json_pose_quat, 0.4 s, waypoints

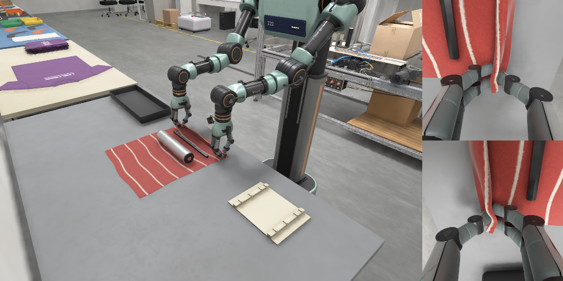R 592 -149 17, 1 0 -100, 100 0 1, 0, tips 0 -10 145, 12 6 147, -12 6 146. L 592 146 17, 2 0 -100, -100 0 -2, 2, tips 0 13 145, 12 -6 146, -12 -7 146. Base. Camera 1141 802 620, -51 -67 -54, -79 61 -1
{"right": {"position": [0.592, -0.149, 0.017], "rotation": [0.004, 0.707, 0.707, 0.006], "gripper": 0.000, "thumb": [0.000, -0.010, 0.145], "index": [0.012, 0.006, 0.147], "middle": [-0.012, 0.006, 0.146]}, "left": {"position": [0.592, 0.146, 0.017], "rotation": [0.007, -0.706, 0.709, -0.005], "gripper": 0.002, "thumb": [0.000, 0.013, 0.145], "index": [0.012, -0.006, 0.146], "middle": [-0.012, -0.007, 0.146]}, "base": [0.000, 0.000, 0.000]}

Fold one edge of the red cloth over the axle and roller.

{"right": {"position": [0.591, -0.150, 0.013], "rotation": [0.004, 0.707, 0.707, 0.004], "thumb": [0.000, -0.003, 0.143], "index": [0.012, -0.001, 0.145], "middle": [-0.012, -0.001, 0.144]}, "left": {"position": [0.592, 0.147, 0.014], "rotation": [0.006, -0.706, 0.708, -0.004], "gripper": 0.000, "thumb": [0.000, 0.008, 0.146], "index": [0.012, -0.001, 0.146], "middle": [-0.012, -0.001, 0.147]}}
